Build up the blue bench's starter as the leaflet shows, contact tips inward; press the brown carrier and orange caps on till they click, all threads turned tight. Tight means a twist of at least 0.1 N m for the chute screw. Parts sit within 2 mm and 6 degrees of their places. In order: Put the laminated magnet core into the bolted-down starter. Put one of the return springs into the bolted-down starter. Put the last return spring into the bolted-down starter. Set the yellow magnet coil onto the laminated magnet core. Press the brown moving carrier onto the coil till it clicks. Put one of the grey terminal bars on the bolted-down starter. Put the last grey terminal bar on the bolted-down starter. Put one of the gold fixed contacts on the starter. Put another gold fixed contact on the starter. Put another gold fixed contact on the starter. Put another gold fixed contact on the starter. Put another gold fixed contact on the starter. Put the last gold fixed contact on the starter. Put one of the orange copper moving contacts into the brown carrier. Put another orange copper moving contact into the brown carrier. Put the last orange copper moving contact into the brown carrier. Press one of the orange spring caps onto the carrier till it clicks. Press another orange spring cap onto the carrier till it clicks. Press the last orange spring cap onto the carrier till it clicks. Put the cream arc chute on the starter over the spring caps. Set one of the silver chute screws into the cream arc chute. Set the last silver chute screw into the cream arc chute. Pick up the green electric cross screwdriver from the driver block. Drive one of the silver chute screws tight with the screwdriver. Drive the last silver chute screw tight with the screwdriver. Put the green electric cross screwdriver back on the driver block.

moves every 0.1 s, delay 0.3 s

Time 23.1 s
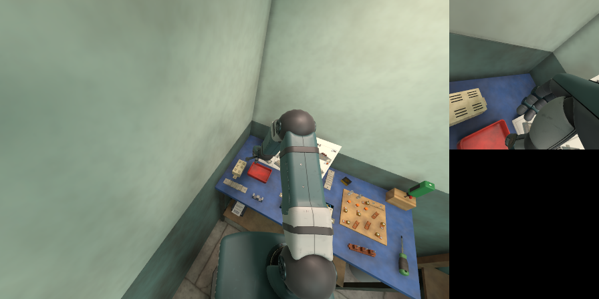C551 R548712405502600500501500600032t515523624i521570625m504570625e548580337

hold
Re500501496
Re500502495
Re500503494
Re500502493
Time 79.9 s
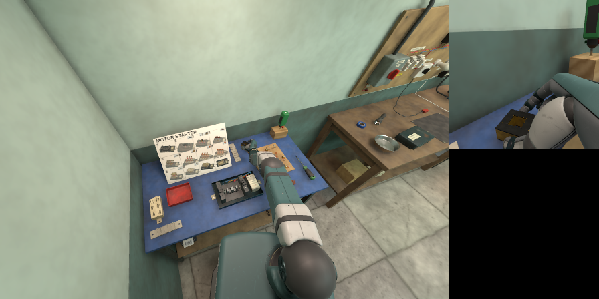C551 R538733452452566558566483574025t516519624i515573626m507544567e546640341

Rt500493500i500508500m500499502
Rt500495500i500506499m500500504
Rt500498500m500500505
hold
Ri500499500m500500502
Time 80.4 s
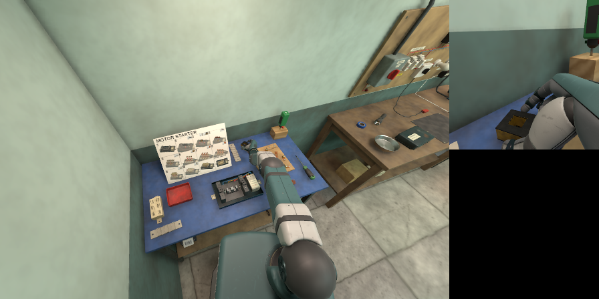C551 R538733452452566558565483574033t515513624i515580626m507543569e546640341

Rt499500500i500499500m500500501
hold
Rm500500501
hold
R500495500498499498500t499499500i500502500
R500487501494497495500
R499485502490495492500t500499500
R499491502487494490500
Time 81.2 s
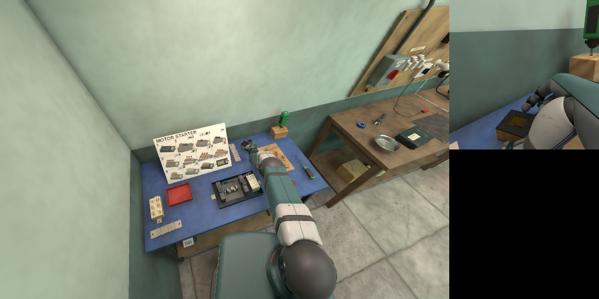C551 R538733452452566558565483574035t515512624i515581625m507544574e546640341

R499496503487492489500
R499498503489491488500
R498498502490490487500
R498498502492489487500
R498498502494488487500
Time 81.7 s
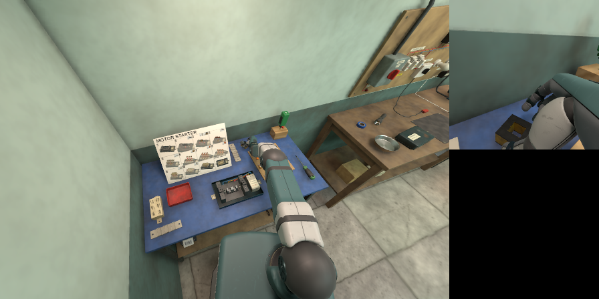C551 R538729452459582540556488582037t515512624i515582625m507544574e546630343

R498499502494487487500
R498499502495487487500
R499499501496487487500
R499499501497486487500
R498500501498486487500
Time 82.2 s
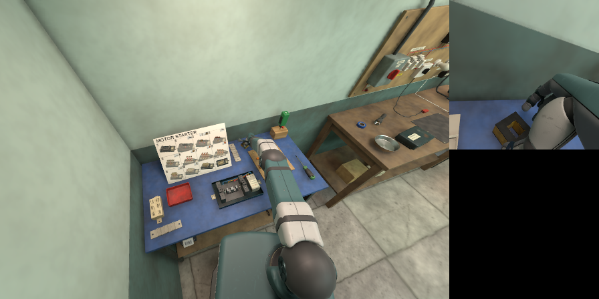C551 R538729453474595520534489594037t515512624i515582625m507544574e545631343

R497500500499486488500
R497499500500486488500
R498500500500486488500
R498501499501486487500
R497500499502486487500
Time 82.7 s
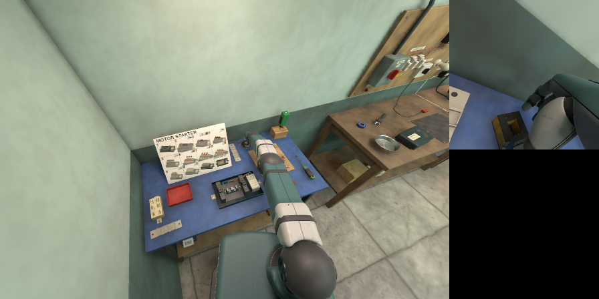C551 R538729453495599511505489599037t515512624i515582625m507544574e544635342

R497500499502486488500
R498500499503486488500
R499500499504486487500
R498501499505487488500
R498501498506487488500
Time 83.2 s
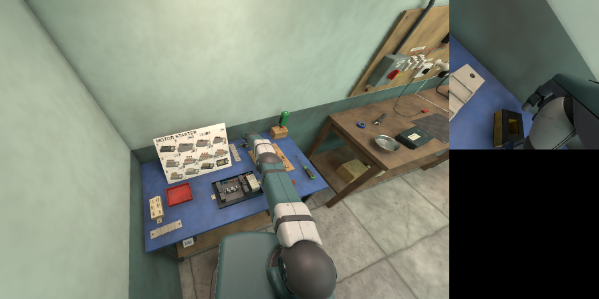C551 R537729453515598514476490597037t515512624i515582625m507544574e543635342

R499500498507487487500
R499501498507488487500
R498502497508489488500
R498502498511490489500
R499502497513492489500
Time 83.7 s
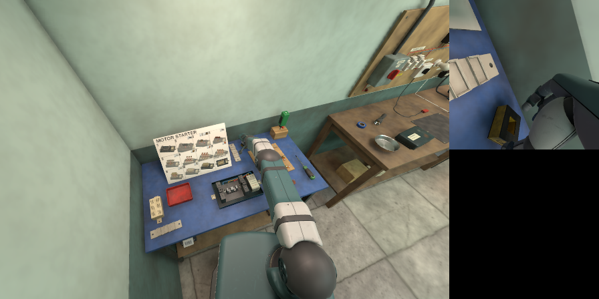C551 R537729452533589530450489586037t515512624i515582625m507544574e541630343

R500504497514492490500
R500507498511495492500
R500512499505498496500
R500512500
hold
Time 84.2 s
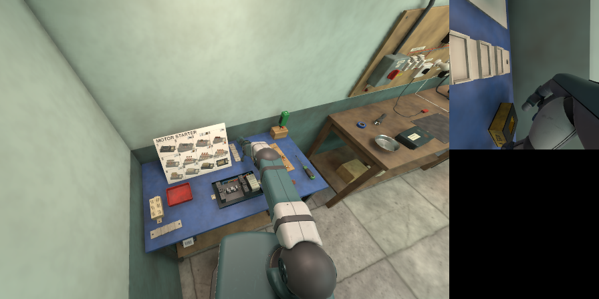C551 R537729452543572554433485573037t515512624i515582625m507544574e540629343

R500501500500500500500
hold
hold
Rt500505500i500495500
hold
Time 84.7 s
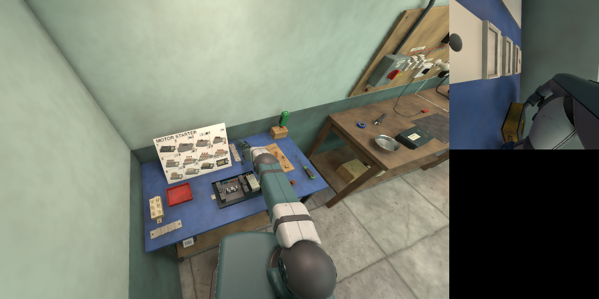C551 R537733452544568558431485571037t515512624i515582625m507544574e540635342

Rt500505500i500495500
Rt500504500i500495500
hold
Rt500499500i500499500
Rt500503500i500497500m500500499
Rt500505500i500496500m500500497
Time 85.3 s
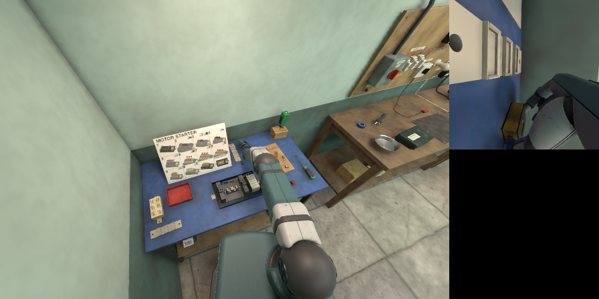C551 R537733452544568558431485571029t515517624i515576625m507544574e540635342

Rt501506499i501495499
Rt501506499i501494499m500500497
Rm500500497
Rm500500497
Rm500500497
R501499500498502503500
R501499501493505508500
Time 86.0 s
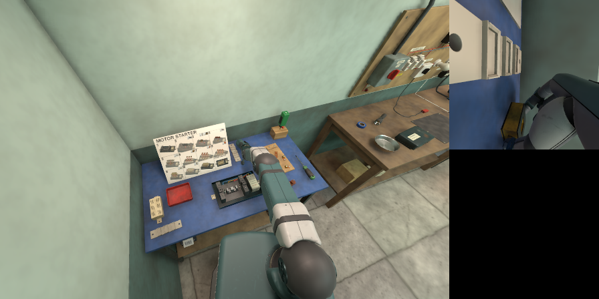C551 R537733452544568558431485571027t515517624i515575625m507544571e540635342

R500498502490507511500
R500498502490509513500
R501498502491510513500
R501498502491510513500
R502498502492511513500
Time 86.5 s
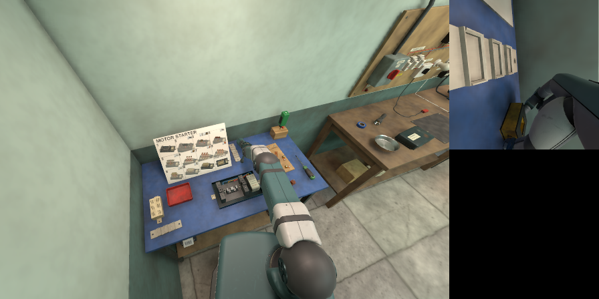C551 R537733452541577549437485576027t515517624i515575625m507544567e540634342

R502499502493512513500
R502499502494512513500
R502499501495512513500
R502499501496513513500
R502499501497513513500
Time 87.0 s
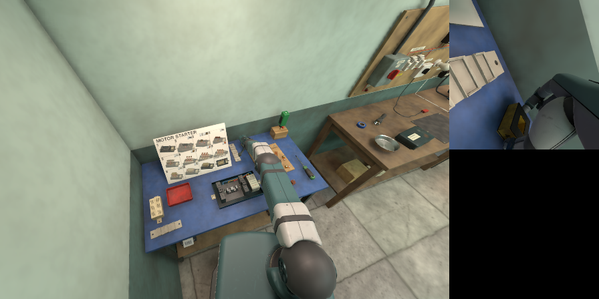C551 R537733452527592529458484589027t515518624i515575625m507544567e542635342

R502499501498510510500
hold
hold
R499500500500500500500
hold
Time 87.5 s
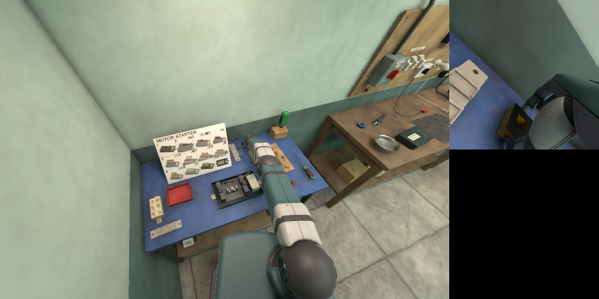C551 R537733453511598518482484597027t515517624i515575625m507544567e543638341

R500500500
Rt501510499i501491499m500500499
Rt501515498i501485498m500501498
Rt501517497i501484497m500501498
Ri501484497m500501498
Ri502484497m500500498
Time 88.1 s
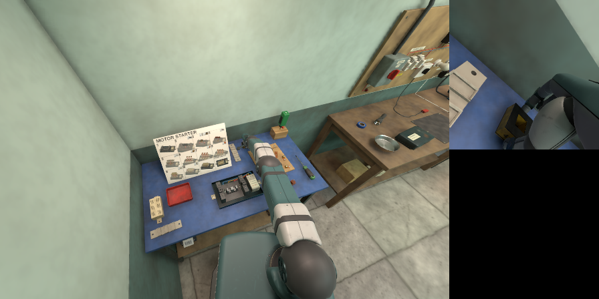C551 R537733453509598517484485597027t515518624i516575625m507544567e543639341

Rm500500498
hold
hold
R500498500
R500491500
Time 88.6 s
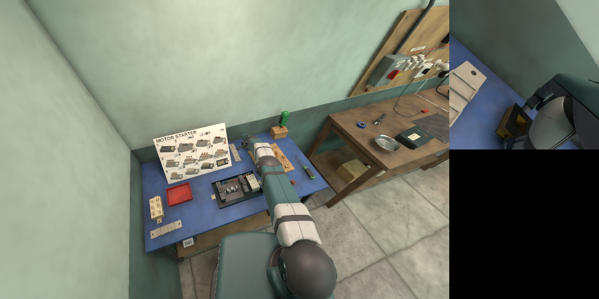C551 R537733453509598517484485597026t515518624i515574625m507545563e543639341

R500480499
R500470492499500500500
R500464479498501501500
R501462469497502501500
R501463463497502501500
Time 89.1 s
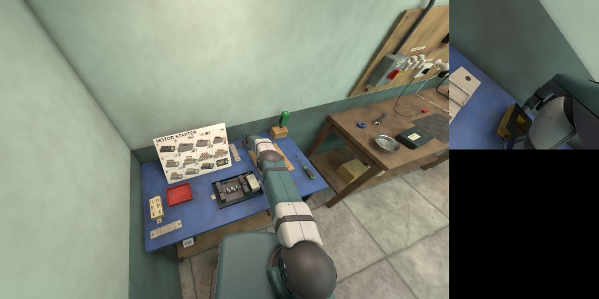C551 R538727452509598517484484597026t515518624i515574625m507545563e543632343

R502465461497502501500
R503465461496502501500
R503465461496502501500
R502465461496502501500
R502465460496502501500
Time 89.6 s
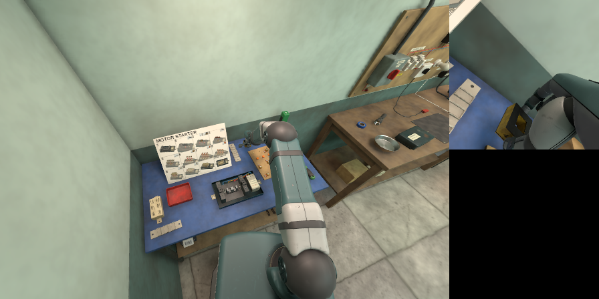C551 R538708434507599514487487598026t515518624i515574625m507545563e543595342

R502465461496502501500
R502464461496502501500
R502465461496502501500
R502465461496502501500
R502465462496502501500
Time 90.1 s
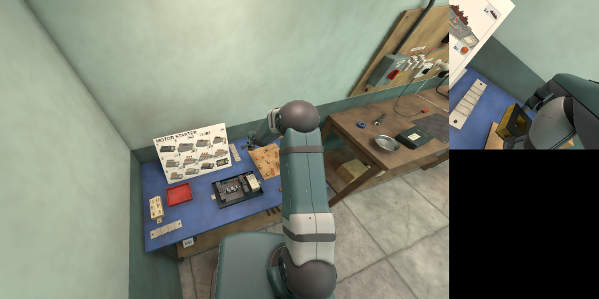C551 R539688412505600508491492599026t515518624i515574625m507545563e544568331

R502465462496502501500
R502465461496502501500
R502471468496502501500
R501485484
hold
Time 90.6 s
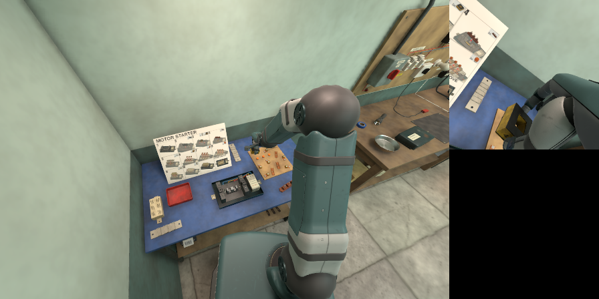C551 R540669391503600503494498600026t515518624i515574625m507545563e545548312

hold
hold
B500500498
B500500488
B500500472
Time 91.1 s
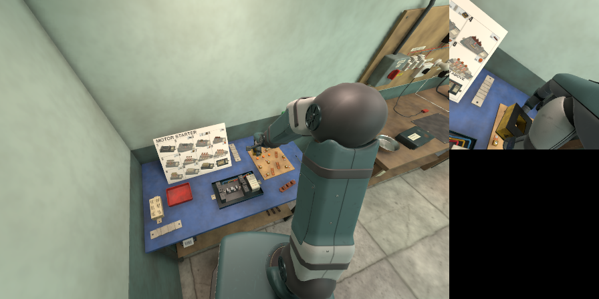C551 R540664384502600500495500600026t515518624i515574625m507545563e545541302

B500500457
R502500500 B500500446
B500500437
B500500431
B500500429
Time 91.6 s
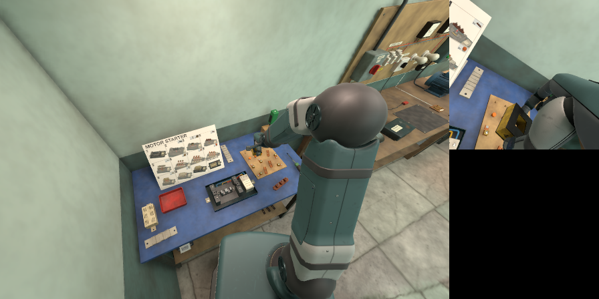C551 R540664384502600500495501600026t515518624i515574625m507545563e544541302

B500500430
B500500436
B500500444
B500500456
B500500469
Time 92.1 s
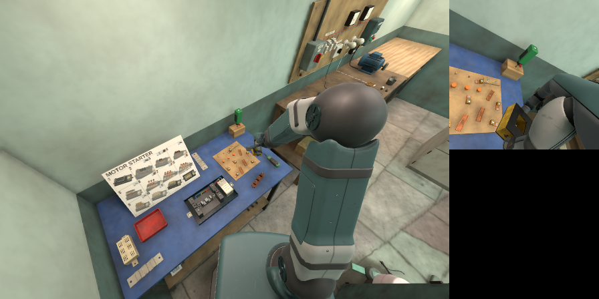C551 R540664384502600500496501600026t515518624i515574625m507545563e543541302

R500499500 B500500484
R499499500 B500500498
B500500509
B500500518
B500500526
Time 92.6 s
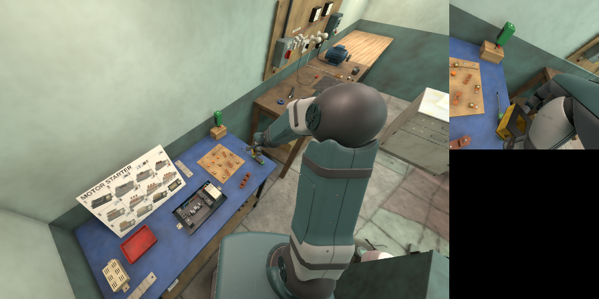C551 R540664385502600500496501600026t515518624i515574625m507545563e545541302

R499499499 B500500534
B500500541
R499500500 B500500548
B500500554
B500500560
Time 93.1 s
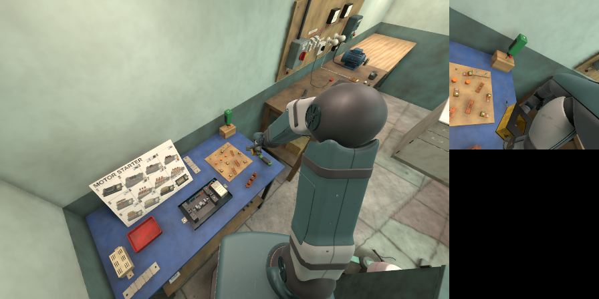C551 R540664384502600500495501600026t515518624i515574625m507545563e546541302

B500500565
B500500570
B500500574
R499499499 B500500578
B500500580
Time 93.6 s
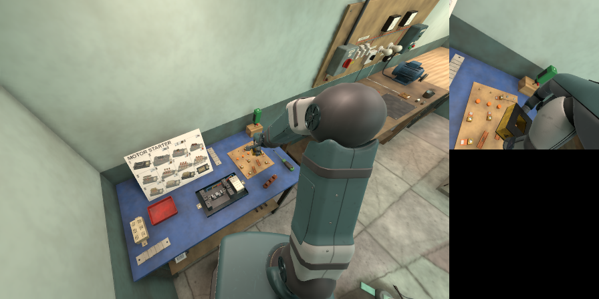C551 R540664385502600500495501600026t515518624i515574625m507545563e546541302

B500500581
B500500582
B500500581
B500500581
B500500579
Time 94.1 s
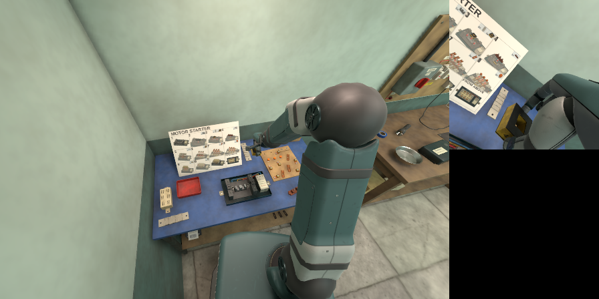C551 R540664384502600500495501600026t515518624i515574625m507545563e547541302

B500500576
B500500572
B500500568
B500500563
R500500500 B500500558
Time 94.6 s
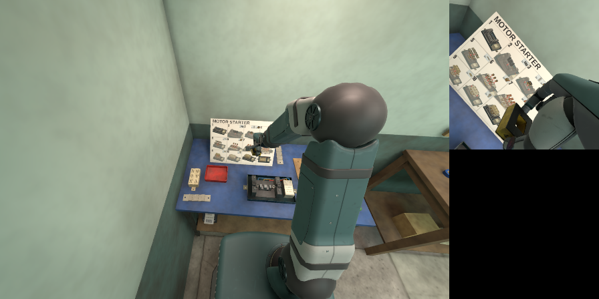C551 R540664384502600500495501600026t515518624i515574625m507545563e546541302

B500500551
B500500545
R501499500 B500500537
B500500530
B500500521
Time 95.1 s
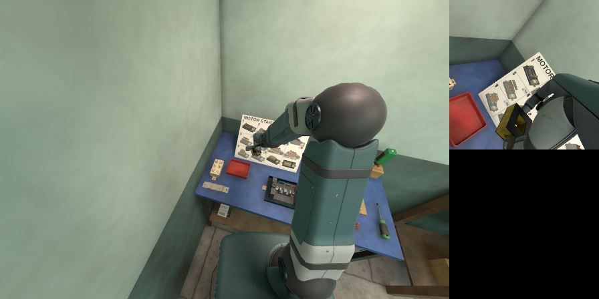C551 R540664384502600500495501600026t515518624i515574625m507545563e545541302

B500500513
R501500500
hold
hold
hold
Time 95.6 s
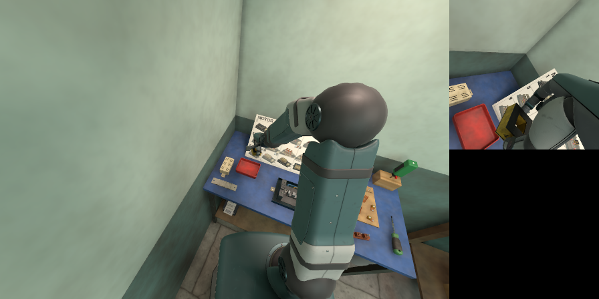C551 R540664384502600500495501600026t515518624i515574625m507545563e545541302

R516512496501503500500
R533525492502507499500
R540530490503508499500
R540530489503508499500
R538530487503508499500
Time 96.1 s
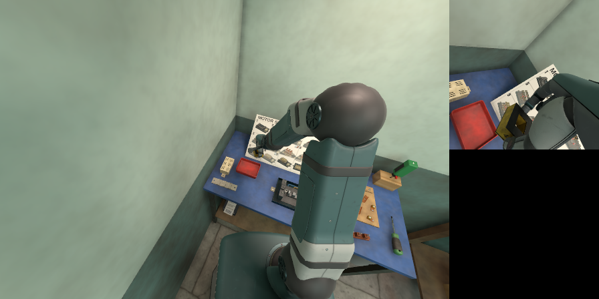C551 R545668383503600500499500600026t515518624i515574625m507545563e546542304

R538530485502508498500
R538530484502508498500
R537531483503508498500
R537531481503508498500
R536530480502508498500
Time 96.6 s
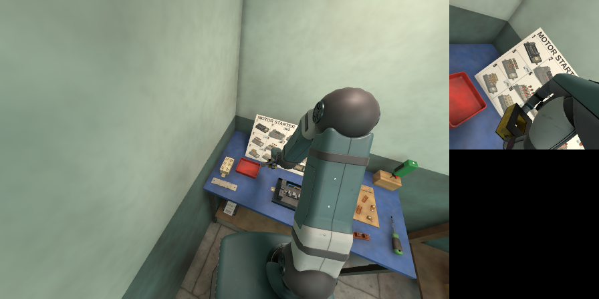C551 R565684377505600505514495599026t515518624i515574625m507545563e555550314

R535531479502509498500
R534531478502509498500
R533531477502508498500
R532531476502508497500
R531531474502509497500
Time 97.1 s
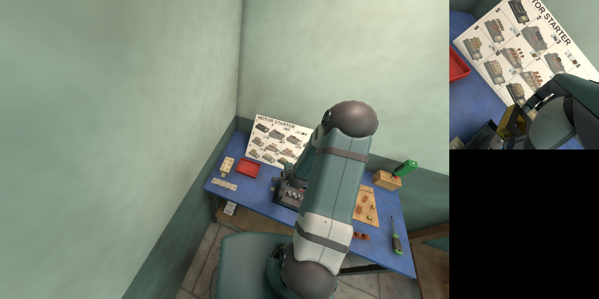C551 R584702367509599508529490595026t515518624i515574625m507545563e569563323

R528529475502508498500
R517518484501505498500
hold
R501500498
hold
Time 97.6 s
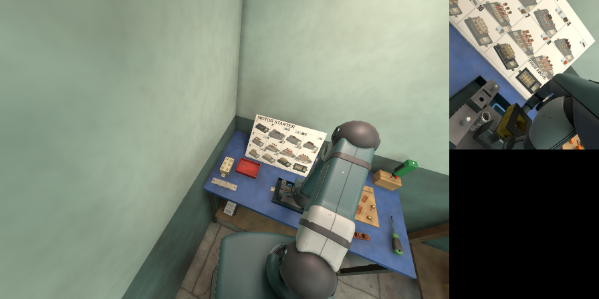C551 R599718354514599510543485589026t515518624i515574625m507545563e585581327

hold
hold
R500499500
R501499500
hold
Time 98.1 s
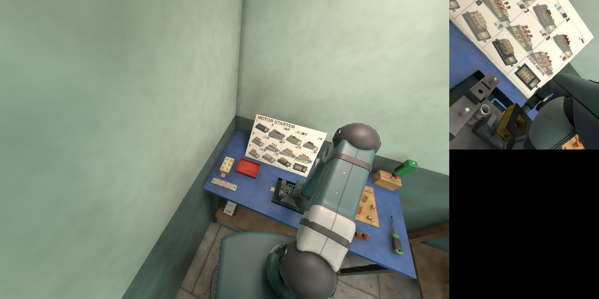C551 R600719353515598510543485589026t515518624i515574625m507545563e587583327

hold
hold
R499504501
R499508501499499500500
R499510500
R499510500
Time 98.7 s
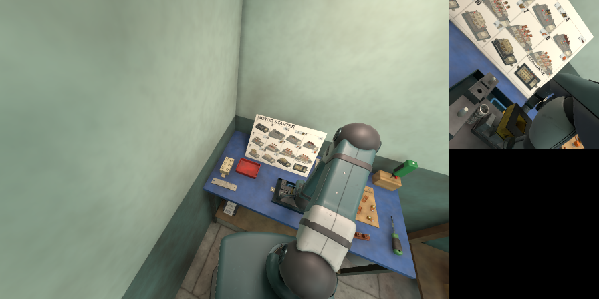C551 R600719353515598510543485589026t515518624i515574625m507545563e587583327

R500510500
R500510500
R500509500
R500509500
R500505500
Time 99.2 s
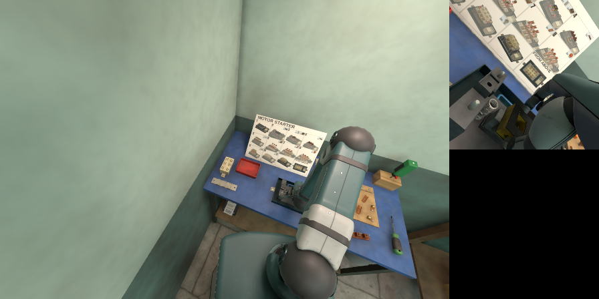C551 R600724354515599509542486589026t515518624i515574625m507545563e588588328

hold
hold
R500500500t501508499i501492499
Rt500499500i500499500
Rt500498500i500502500
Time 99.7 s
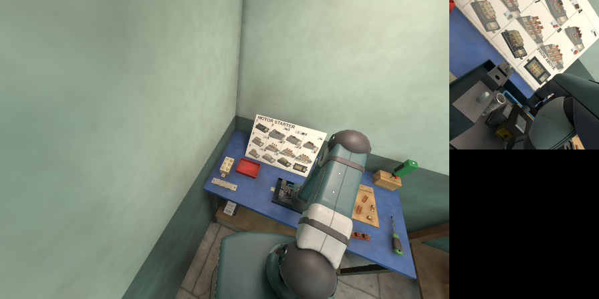C551 R600728354515599509542486589026t515518624i516574625m507545563e588592329

Rt500496500i500504500
hold
hold
Ri500502500m500499505
Rm500498507
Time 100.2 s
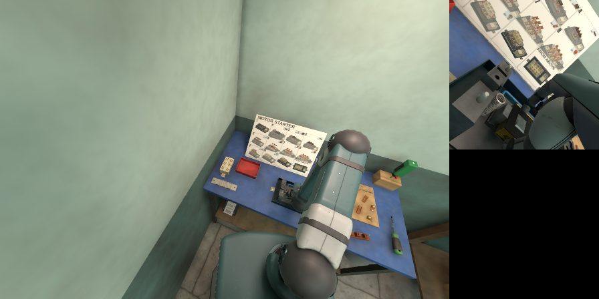C551 R600728354515598509542485589030t515516624i516577626m507545563e588592329

Rm500498507
Rm500500506
hold
Rm500501503
hold
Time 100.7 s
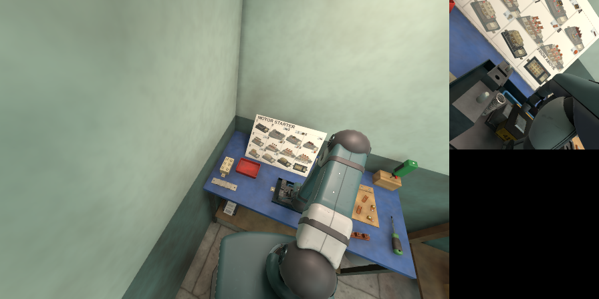C551 R600728354515598509542485589033t515513624i516580625m507542570e588592329

R500488500
R500466500t500501500
R500463499
R499481499
R500496501
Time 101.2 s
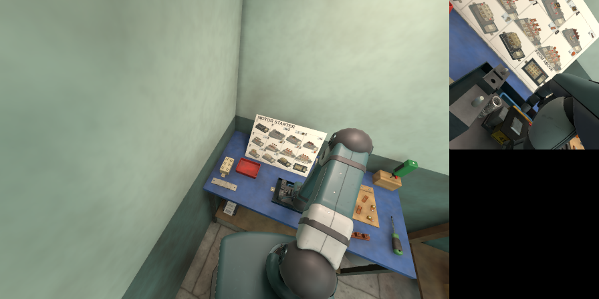C551 R600724353515598509542485589033t515513624i516580625m507544574e588590329

hold
hold
Rt500499500i500501500m499500501
Rt500494501i501508501m499501512
Rt500485501i504517501m498513534
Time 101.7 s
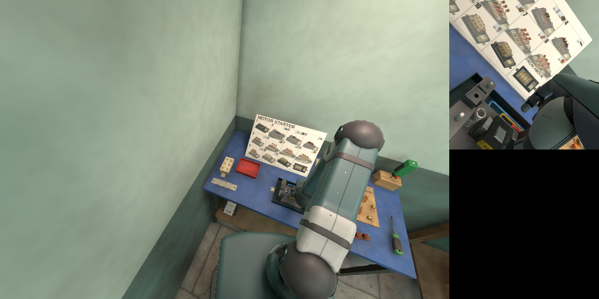C551 R600716354515599509542485589033t515514624i516580625m507544574e586580325

Rt500478499i505519500m499544547
Rt500480498i506517498m501557537
Ri505510498m502544516
Rm502526502
hold
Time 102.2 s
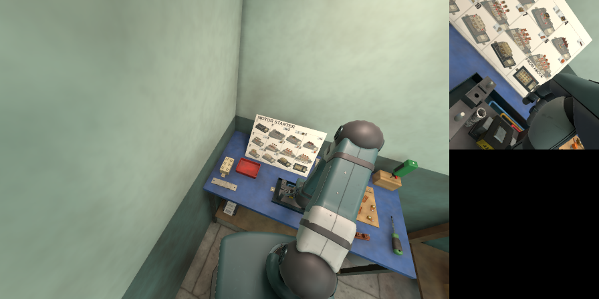C551 R600716354515599509542485589073t515496625i520599626m504569619e586580326

hold
R502498499t500502501i500498501m500500499
R514488497498503500500t500516501i500485501m500488499
R527479494496506501500
R539484490495508502500t500512500i500489500m500488500
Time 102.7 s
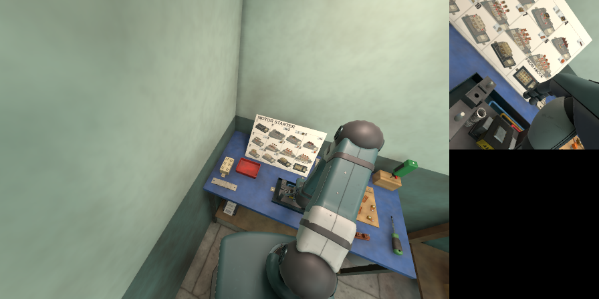C551 R600716354515598509542485589096t515488623i524606624m507606626e586580326

R547494486494509502500t500504500i500500499m500496500
R551499483493509502500t500516500i500492500m500489500
R550499480493509502500t500501500i500498500m500497500
R549499476494509502500t500497500
R548499474494509502500
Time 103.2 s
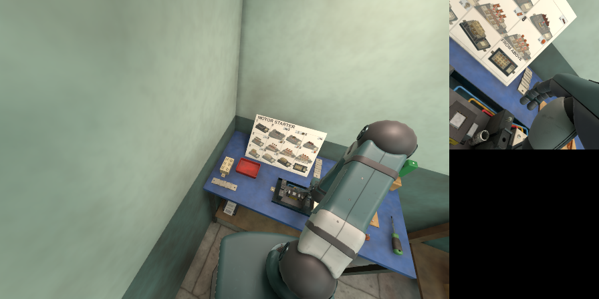C551 R618710348512599499554494584072t515504624i524591625m507592625e592571316

R547500472495509503500
R545500470495509503500i500501500
R543500467495508503500
R542499465495508504500
R541500463495508504500
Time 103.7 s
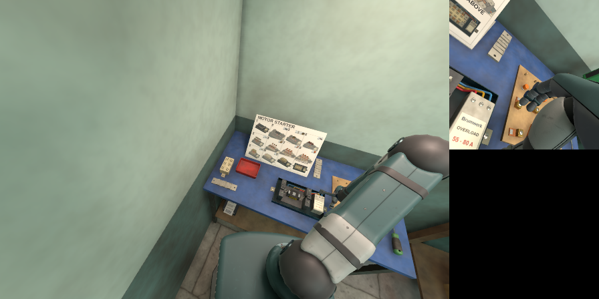C551 R644710335505599487567506574070t515505625i524589625m507589625e603571304

R539500461496508504500
R537500459496508504500
R534502460497507504500
R528513464497506503500
R521522471498505502500
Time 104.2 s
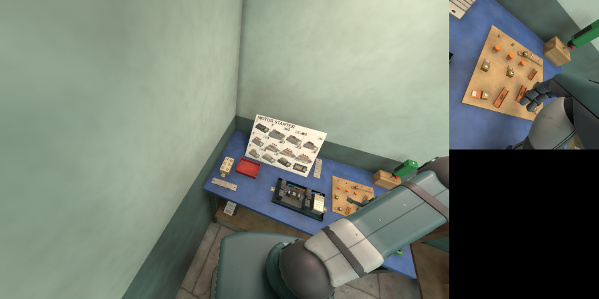C551 R665710316495597478577518561070t515504625i524589625m507589625e612573292

R512517483499503501500
hold
hold
hold
R500509499
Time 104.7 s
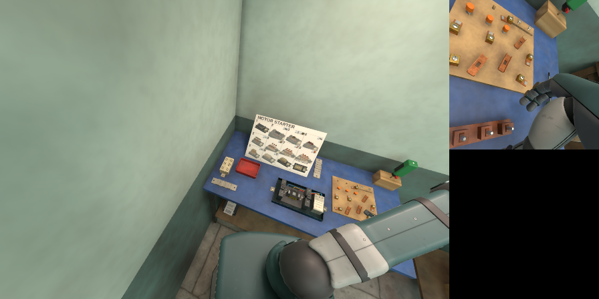C551 R676717301488596475581524553070t515504625i524589625m507589625e620581283

R500517499
R500517500
R500513500
R500511500
R499511500
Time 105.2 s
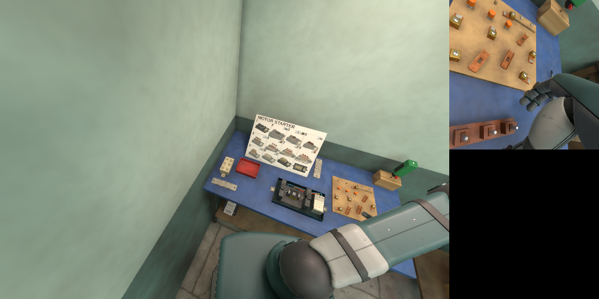C551 R676721301488596475581524553070t515504625i524589625m507589625e621584283

R500512500
R500512500
R500511500
R499511500
hold
